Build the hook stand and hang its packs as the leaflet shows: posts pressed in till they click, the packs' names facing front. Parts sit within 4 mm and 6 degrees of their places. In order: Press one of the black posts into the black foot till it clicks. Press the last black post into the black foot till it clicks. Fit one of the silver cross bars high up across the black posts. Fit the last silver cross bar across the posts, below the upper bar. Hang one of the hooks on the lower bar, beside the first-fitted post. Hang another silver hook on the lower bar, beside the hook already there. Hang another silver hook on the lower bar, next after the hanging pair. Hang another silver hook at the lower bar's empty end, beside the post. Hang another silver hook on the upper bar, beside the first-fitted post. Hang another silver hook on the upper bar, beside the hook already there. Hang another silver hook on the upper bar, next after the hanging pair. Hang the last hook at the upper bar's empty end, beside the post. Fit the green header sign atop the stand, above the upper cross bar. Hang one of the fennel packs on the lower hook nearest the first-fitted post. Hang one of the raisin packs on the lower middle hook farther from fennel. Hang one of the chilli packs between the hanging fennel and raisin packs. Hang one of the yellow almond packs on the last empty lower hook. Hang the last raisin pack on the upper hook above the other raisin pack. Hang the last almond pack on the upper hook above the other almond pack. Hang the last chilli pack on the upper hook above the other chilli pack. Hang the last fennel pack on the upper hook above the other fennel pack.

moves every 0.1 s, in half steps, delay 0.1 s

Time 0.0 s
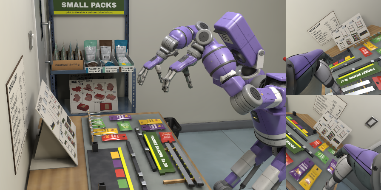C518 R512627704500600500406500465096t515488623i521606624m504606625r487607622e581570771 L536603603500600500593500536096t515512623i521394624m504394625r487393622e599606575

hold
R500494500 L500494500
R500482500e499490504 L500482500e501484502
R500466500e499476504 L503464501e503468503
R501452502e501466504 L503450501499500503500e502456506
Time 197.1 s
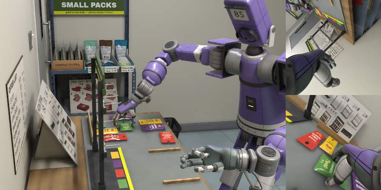C518 R478679680499600502402499479064t514505624i524584626m506584626r490540566e540592736 L535622474419489443558489419040t515481625i524426625m507426625r490460566e639609533

Rm500500499
Rt501504501i500499500m500499500
Rt501509501i499498500m500497500r500500498
Rt501509500r500500497
hold
R501506502i500497500r500500497
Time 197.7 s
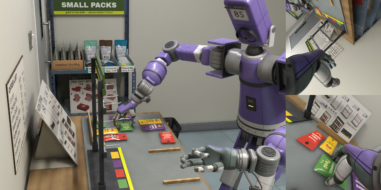C518 R478679679499600502402499479063t514505625i524583626m506583626r490540564e540592736 L535622474419489443558489419040t515481625i524426625m507426625r490460566e639609533

hold
Ri500496500m500496499r500500497
hold
hold
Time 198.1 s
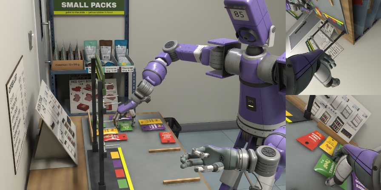C518 R478679680498600502402499479063t515505624i524583626m506583625r490540561e540592736 L535622474419489443558489419040t515481625i524426625m507426625r490460566e639609533

R501494502i500497500r500501498
R501480502t500506501m500497500r500501499
R501458496t500503500i500499500m500499500r500501501
R502446489501498502500r500500503
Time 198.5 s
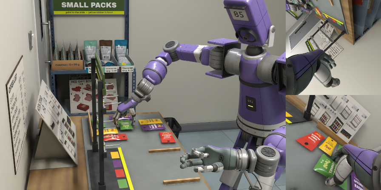C518 R478676680499600502402499479063t515505624i524583626m506583625r490541559e541592737 L534622474419489443558489419040t515481625i524426625m507426625r490460566e639609533

R509446461505488507500m500498500
R516456433508478512500r500499502
R523466403510470516500
R526478389511466519500
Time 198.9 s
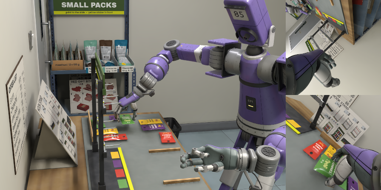C518 R480666670492599506405494468063t515505624i524583626m506583626r490541562e541591738 L535622474419489443558489419040t515481625i524426625m507426625r490460566e639609533

R528484384514464521500
R529484379514462522500e439496424
R529484379514462521500e441492417
R530482377512462521500e444492410
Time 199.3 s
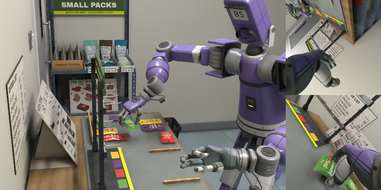C518 R485662645474596511419485444063t515505624i524583626m506583626r490540562e530591726 L535622474419489443558489419040t515481625i524426625m507426625r490460566e639608533

R530484383514462521500e452494409
R530482381513462523500e458494400
R528484382513462523500
R528486384514462521500
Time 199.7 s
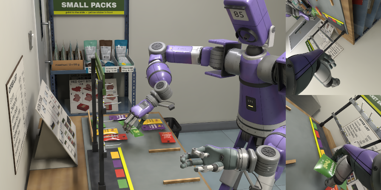C518 R490658620457589511440480422063t515505624i524583626m506583626r490540562e519589706 L535622474419489443558489419040t515481625i524426625m507426625r490460566e639609533

R530484381514462521500e480490397
R531484380512462521500e488488394
R529482379513462523500e496488393
R527486386514462521500e503488401
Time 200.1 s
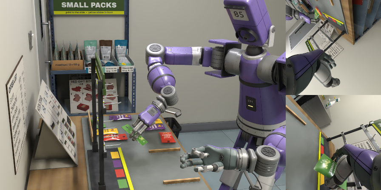C518 R495654595441581506467482407063t515505624i524583626m506583626r490540562e514587684 L535622474419489443558489419040t515481625i524426625m507426625r490460566e639609533

R529484385512462521500e510486403
R528484384512462521500
R528482384512462521500
R525484387514462521500
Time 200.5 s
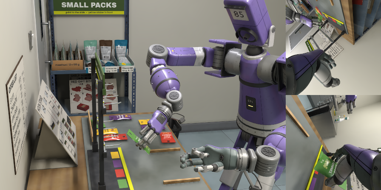C518 R500651570429570495495489401063t515505624i524583626m506583626r490540562e516584663 L535622474419489443558489419040t515481625i524426625m507426625r490460566e639608533

R517488398512466521500e529488422
R502492412507472521500e529492432
R480498439503482520500
R462506465500490517500
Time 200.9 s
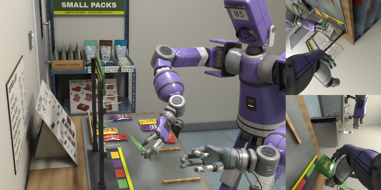C518 R502648549421559484519498402063t515505624i524583626m506583626r490540562e522582646 L535622474419489443558489419040t515481625i524426625m507426625r490460566e639608533

R459506485498496513500
R468506494499500509500
R482502498498500505500
hold
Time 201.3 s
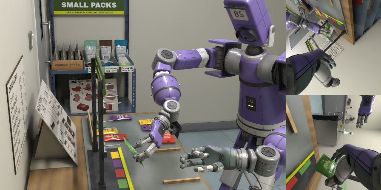C518 R495649545417552482521500402063t515505624i524583626m506583626r490540562e523585643 L535622474419489443558489419040t515481625i524426625m507426625r490460566e639608533

hold
hold
hold
R490504497501502504500
R479508495501502508500
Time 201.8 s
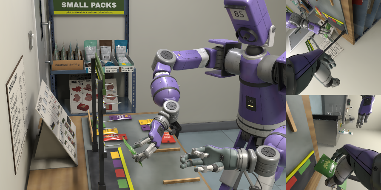C518 R494649545416552481521499402063t515505624i524583626m506583626r490540562e523586643 L535622474419489443558489419040t515481625i524426625m507426625r490460566e639608533

R472512493497502516500
R470514494495500521500
R466518493494500525500
R459516491494500530500
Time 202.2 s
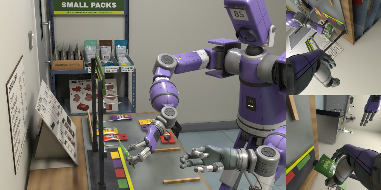C518 R488651544411541481520500402063t515505624i524583626m506583626r490540562e524591641 L535622474419489443558489419040t515481625i524426625m507426625r490460566e639608533

R461516491492500532500e515542482
R468514492493500528500e517538483
R477510495495500521500e513530489
R484506497497500514500
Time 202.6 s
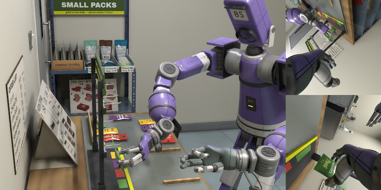C518 R480653542404521480520500402063t515505624i524583626m506583626r490540562e527600638 L535622474419489443558489419040t515481625i524426625m507426625r490460566e639609533

R494508500
hold
R500502500
hold
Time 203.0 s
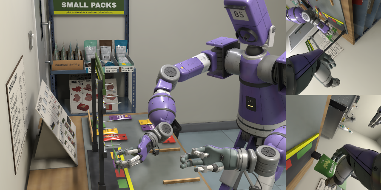C518 R479654542403516480520500402063t515505624i524583626m506583626r490540562e528603637 L535622474419489443558489419040t515481625i524426625m507426625r490460566e639609533

R500500500
hold
Rt500503501i500499500r500500501
Rt500501500m500499500
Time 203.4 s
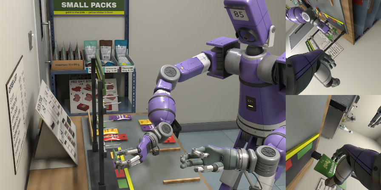C518 R479654542403516480520500402063t515505624i524583626m506583626r490540562e528603637 L535622474419489443558489419040t515481625i524426625m507426625r490460566e639609533

Rt500499500i500501500m500501500r500500499
Ri500502500m500502500r500500499
Rt500498500i500503500m500503500
Rt500497500i500503500m500503500
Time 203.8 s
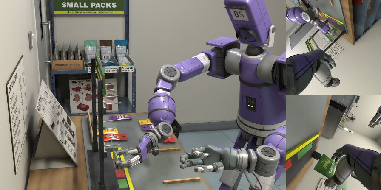C518 R479654542403516480520500402066t515504624i524584626m506584626r490540562e528603637 L535622474419489443558489419040t515481625i524426625m507426625r490460566e639609533

Rt500494500i500508500m500508500r500500502
Rt500497500r500500503
Rt501500500
Rt500502500r500500502
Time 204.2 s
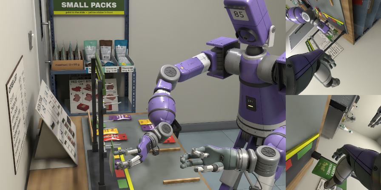C518 R479654542403516480520500402078t515499624i524592626m506592626r490540564e528603637 L535622474419489443558489419040t515481625i524426625m507426625r490460566e639609533

hold
Re498518511
Re497534520
Re498544524
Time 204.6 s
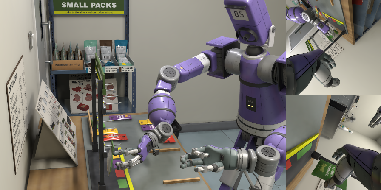C518 R479654542403517480520500402077t515501624i524593626m506593626r490540566e528604638 L535622474419489443558489419040t515481625i524426625m507426625r490460566e639608533

Re500546523
Re504546522
Re507546519
Re511546517
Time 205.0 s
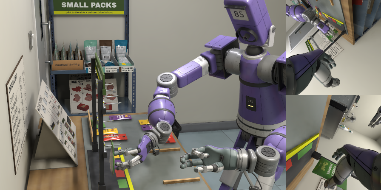C518 R479654542403517480520500402077t515501624i524593626m506593626r490540566e528613642 L535622474419489443558489419040t515481625i524426625m507426625r490460566e639609533

Re514544514
R500500500e517544511
Re519544510
Re522544507
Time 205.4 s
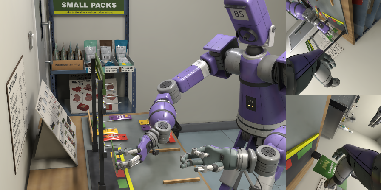C518 R479654542403517480520500402077t515501624i524593626m506593626r490540566e531622646 L535622474419489443558489419040t515481625i524426625m507426625r490460566e639608533

Re525542506
R511498502e524540508
R542496510e514534521
R570490524499500498500
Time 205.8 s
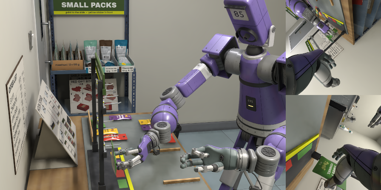C518 R480654542403517480520500402077t515501624i524593626m506593626r490540566e535631647 L535622474419489443558489419040t515481625i524426625m507426625r490460566e639608533

R578490553495498491500
R568498582489498483500
R535506609484498472500
R508510623482496466500e478502635
